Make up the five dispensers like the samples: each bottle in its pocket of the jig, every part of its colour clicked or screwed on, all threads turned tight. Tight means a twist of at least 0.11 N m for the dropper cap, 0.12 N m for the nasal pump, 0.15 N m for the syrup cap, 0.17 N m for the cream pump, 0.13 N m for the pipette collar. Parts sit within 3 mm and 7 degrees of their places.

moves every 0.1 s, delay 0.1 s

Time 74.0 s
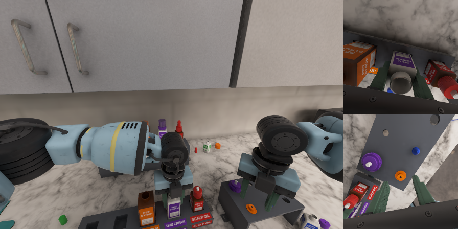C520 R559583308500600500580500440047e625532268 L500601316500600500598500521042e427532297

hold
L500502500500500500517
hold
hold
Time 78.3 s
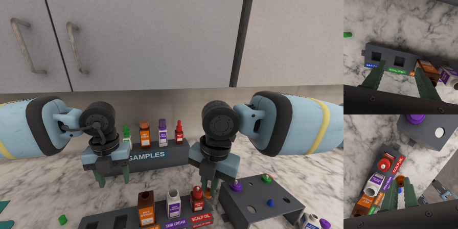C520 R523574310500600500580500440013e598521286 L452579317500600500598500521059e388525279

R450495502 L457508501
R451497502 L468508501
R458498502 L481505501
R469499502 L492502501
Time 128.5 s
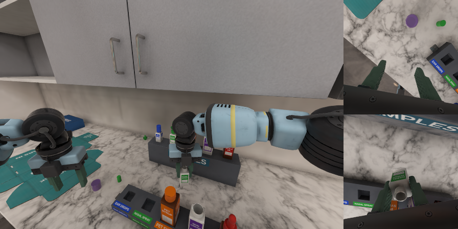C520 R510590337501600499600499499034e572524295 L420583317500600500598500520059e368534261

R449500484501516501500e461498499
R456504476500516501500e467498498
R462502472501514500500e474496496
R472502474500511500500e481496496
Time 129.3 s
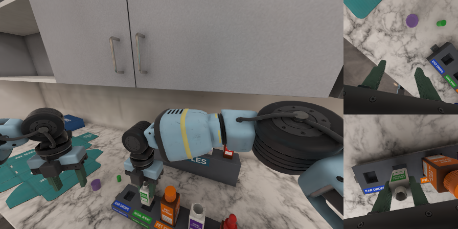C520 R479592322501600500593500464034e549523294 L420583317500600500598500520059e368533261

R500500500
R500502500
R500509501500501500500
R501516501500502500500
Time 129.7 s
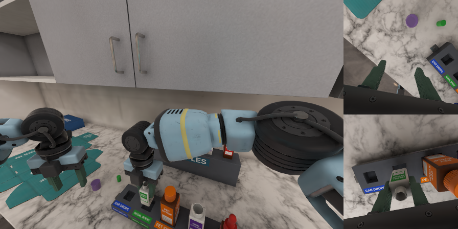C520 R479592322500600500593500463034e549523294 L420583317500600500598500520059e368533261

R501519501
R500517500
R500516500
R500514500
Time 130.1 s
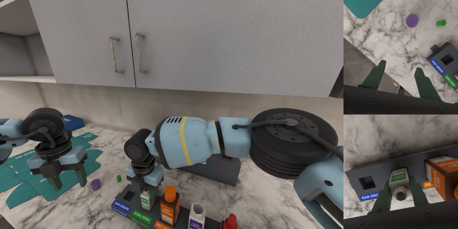C520 R479599322500600500592500462034e548527295 L420583317500600500598500520059e368533261

R500509500
hold
hold
R500502500500500500517
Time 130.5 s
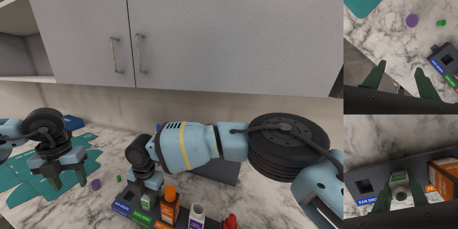C520 R479603322500600500592500462034e548529296 L420583317500600500598500520059e368533261

hold
hold
hold
R500493500
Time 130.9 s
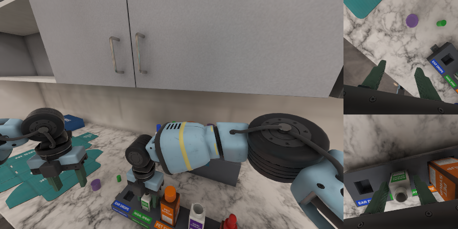C520 R479603322500600500592500462051e548529296 L420583317500600500598500520059e368533261

R500481500e500489497
R502474502e502485496
R506476506e504487497
R512481511500499500500 L503499501500497500500
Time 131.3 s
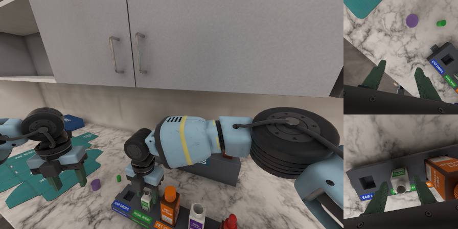C520 R479597322500600500592500462051e549525295 L420583317500600500598500520059e368533261

R519486515501498500500 L510498504500491500500
R523489515 L518495507500483500500
R526491510500499499500 L525492509500476500500
R528492503500499499500 L530491511500471500500
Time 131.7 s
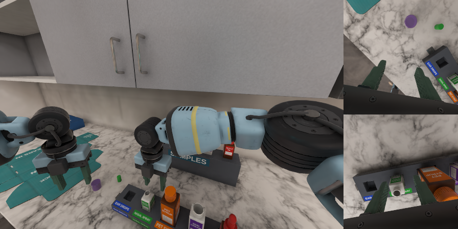C520 R487590328500600501593500463051e555522295 L424582318500600500594500533059e370532264

R532493498e531491497 L533492512500468500500
R537494493e536488494 L534493512500466499500e524486520
R540494489500501500500e540488492 L534493512501466499500e525486518
R542493486e543490490 L534494511501466500500e528488519
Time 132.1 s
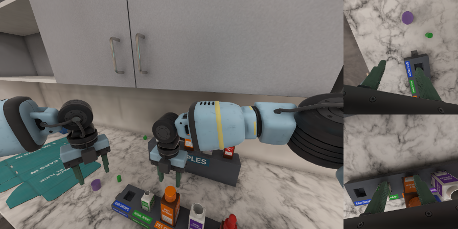C520 R503587327501600502593500464051e572517292 L439578324500600499564501577059e383525275

R544493485e544492487 L534495512500466500500e527489518
R546494483499500500500e545494484 L533497512500468499500e528490517
R547494481499501500500e546495481 L530498511500470500500
R548493480e546497478 L525499508500475500500
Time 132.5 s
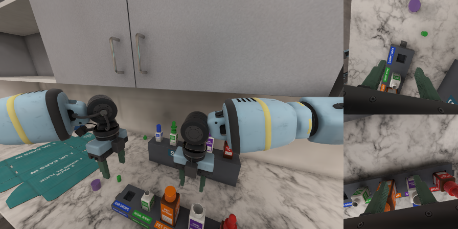C520 R519584321500600502593500464051e587515288 L452576329500600500526501596059e392521281

R549493480e546499475 L518499506501481500500
R548494480499500500500e545502472 L511500504501489500500
R548493480499501500500e544504469 L504500502500496499500
R548493480e542509468 L501500500500499499500
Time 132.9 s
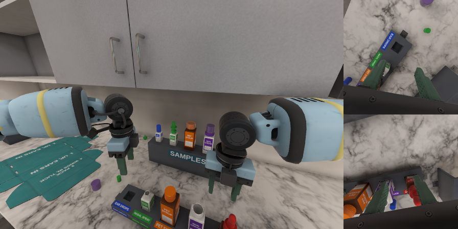C520 R540582312500600502593501463051e607514277 L460576332499600500498500600059e400519285

R546492481e541518469 L500499500
R541494483499500500500e536521471
R532496487
R519498492
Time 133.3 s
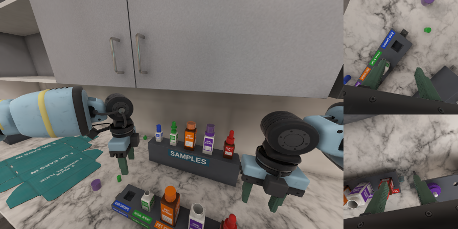C520 R560579304499600501592501462051e625521263 L460576332500600500497500600059e400519285

R507499497
hold
hold
hold
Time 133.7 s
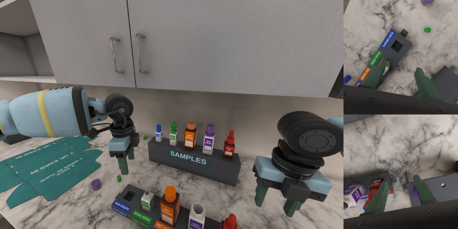C520 R565578301500600500592500462051e629523259 L460576332500600500497500600059e400519285

B499500496
R500500500 B494499484
B488497468
B482496452
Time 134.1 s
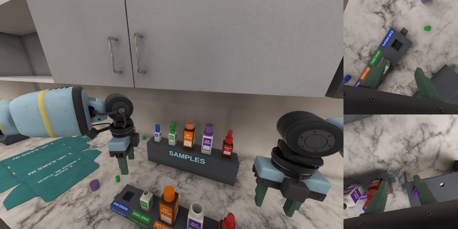C520 R565578301500600500592500462051e629523258 L460576332500600500497500600059e400519284

B478495440
B475495434
B475495432
B476495435
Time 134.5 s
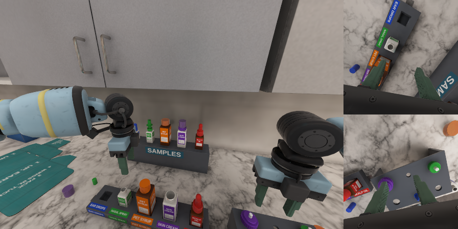C520 R565578301500600500592500462051e629523259 L460576332500600500497500600059e400519285

B479496442
B483497454
B489498470
B495499486
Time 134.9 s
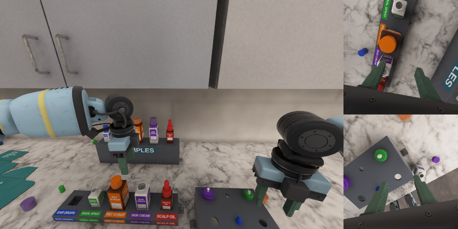C520 R565578301500600500592501462051e628523259 L460576332500600500497500600059e399519285

B497498490
B494495479
B488491462
B483488447
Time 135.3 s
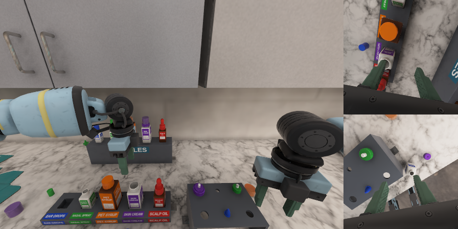C520 R565578301500600500592500462051e629523258 L460576332500600500497500600059e400519284

B479486438
B478486433
B478486433
B480487438
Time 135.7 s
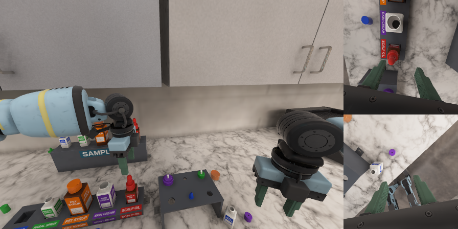C520 R565578301500600500592500462051e628523259 L460576332500600500497500600059e399519285

B483489448
B487492461
B493496478
hold
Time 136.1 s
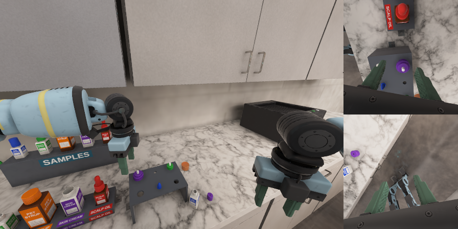C520 R565578301499600500592501462051e628523259 L460576332500600500497500600059e399519285

hold
hold
hold
hold
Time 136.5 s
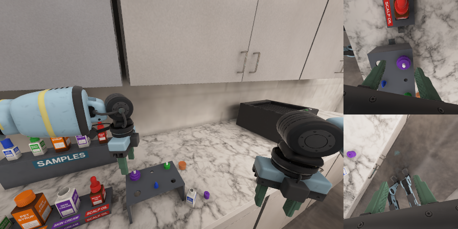C520 R565578301500600500592500462051e629523259 L460576332500600500497500600059e400519284

hold
hold
R493504508 L501501501500493500500
R485509515 L502502502500485500500
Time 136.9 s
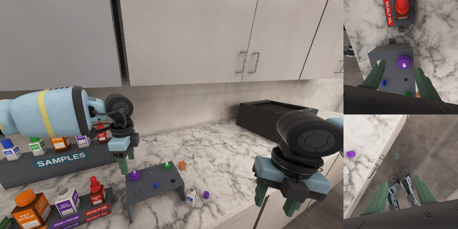C520 R565578301500600500592500462051e629523259 L460576332500600500497500600059e400519285

R478515523 L503504504500477500500
R473519528 L504505505500471500500
R470521531 L505505505500469500500
R470522531e468502531 L504504504500471499500e506495501
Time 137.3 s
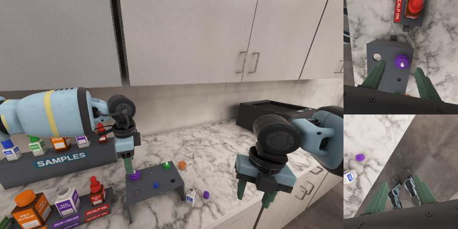C520 R556584310500600500592500462051e620523269 L462577333500600500466500594059e402519285

R470524530e467503529 L503504503500477499500
R471525530 L503502502500483500500
R472525529 L502502502500491500500
R474524527501500501500
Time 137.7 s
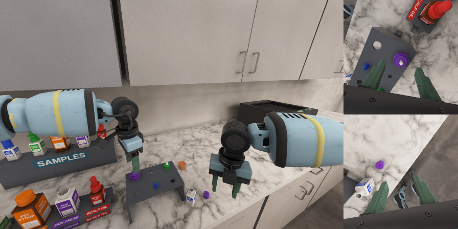C520 R544594324500600500592499462051e606525283 L463579334500600500435500576059e404518286

R479519521
R486513515
R493506508 L500500499
R498502502
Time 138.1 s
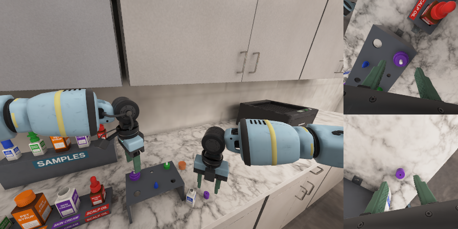C520 R535603333500600500592500462051e596530290 L463579335500600500433500574059e404518286

hold
hold
R500500500 L499514501
L499527502
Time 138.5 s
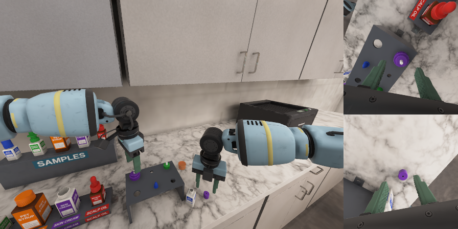C520 R534603334500600500592500462051e595531291 L463579335500600500433500574059e404518286

L499531501
L500526501
L500515500
L500505500
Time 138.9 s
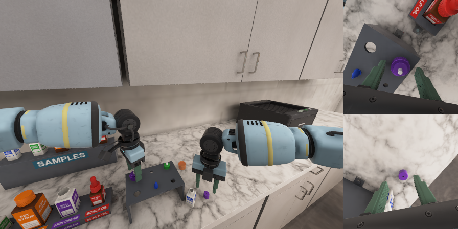C520 R534603334500600500592500462051e595531290 L463591335500600500433501575059e404523288

hold
hold
L500500500500500500475
hold
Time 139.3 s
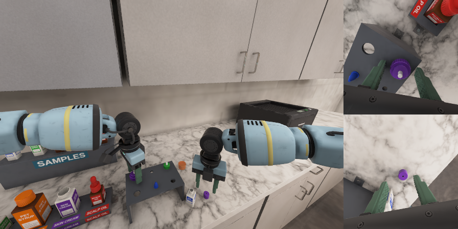C520 R534603334500600500592500462051e595531291 L463592335500600500433500575058e404524288

hold
hold
L500498500
L500486500500500500495
